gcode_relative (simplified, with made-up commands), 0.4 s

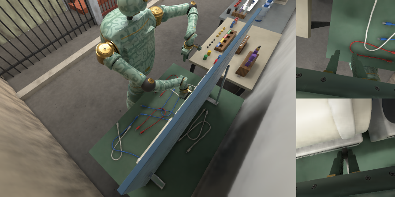R 529 43 859, 44 1 -90, -1 -100 -1, 13. L 325 284 1015, 1 1 -100, 0 -100 -1, 30. Base. Camera 677 -560 1859, -36 36 -86, 77 63 -6

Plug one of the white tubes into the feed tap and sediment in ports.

T1 G91 G1 X-5.6 Y-0.4 Z0.2 A-0.2 B-0.2 C0.0 S0.2
